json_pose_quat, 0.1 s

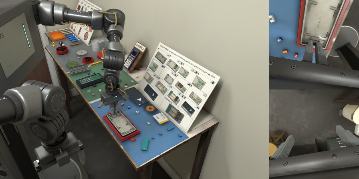R 400 -329 178, 0 0 -100, 73 69 0, 110. L 466 102 46, 0 0 -100, -76 -65 0, 8. Base. Camera 665 -714 797, -10 80 -60, 99 12 0
{"right": {"position": [0.400, -0.329, 0.178], "rotation": [0.001, -0.397, -0.918, -0.001], "gripper": 0.110}, "left": {"position": [0.466, 0.102, 0.046], "rotation": [0.001, 0.907, -0.420, 0.000], "gripper": 0.008}, "base": [0.000, 0.000, 0.000]}

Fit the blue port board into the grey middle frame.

{"left": {"position": [0.466, 0.101, 0.044], "rotation": [0.002, 0.907, -0.421, 0.000]}}
